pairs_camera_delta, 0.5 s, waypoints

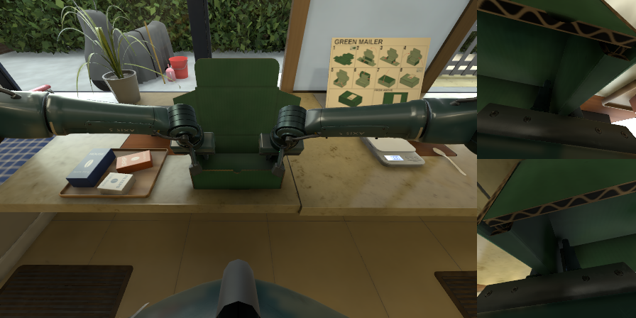R 111 -8 596, -1 32 95, -100 0 -1, 24. L -120 -10 599, 0 32 95, -100 -1 0, 24. Base. Head 0 42. Camera 1337, 0 -74 -67

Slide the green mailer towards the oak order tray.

R: position x=+3 y=-31 z=-56 rotation rx=+0.6 ry=-0.2 rz=+0.4 | L: position x=+2 y=-34 z=-62 rotation rx=+0.7 ry=+0.2 rz=+0.1 | base forward=+0 left=+0 turn_left=+0.0
